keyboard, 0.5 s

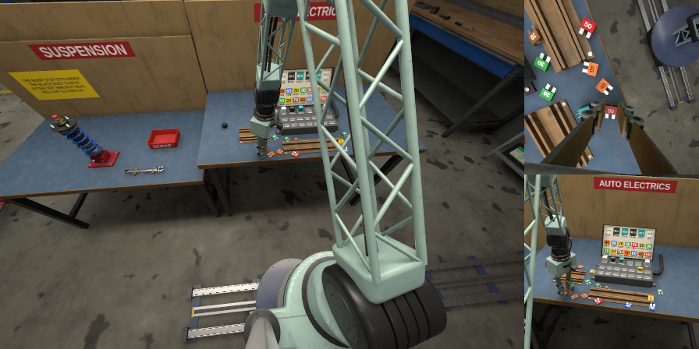R 0 706 638, -4 100 2, -41 0 -91, 28. Base. Camera 1584, 0 82 57, 100 0 0

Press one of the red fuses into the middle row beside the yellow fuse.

> d14 r86 w11 i2 e12 j4 x10
